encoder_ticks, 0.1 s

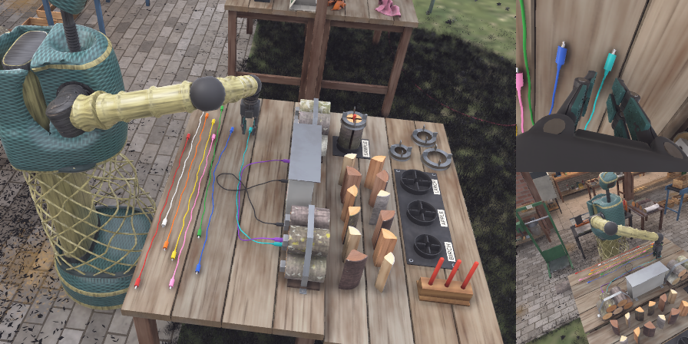R joints 110 10 58 96 -70 -60 -9, 701 129 49, 0 3 -100, 100 -9 -1, 30. Torso joints 634. Base. Camera 710 -1628 1405, 2 74 -68, 100 2 5
3299,2164,2709,3145,1246,1368,1944,30,634,0,0,2048

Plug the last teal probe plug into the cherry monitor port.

3295,2161,2704,3143,1244,1374,1950,20,634,0,0,2048
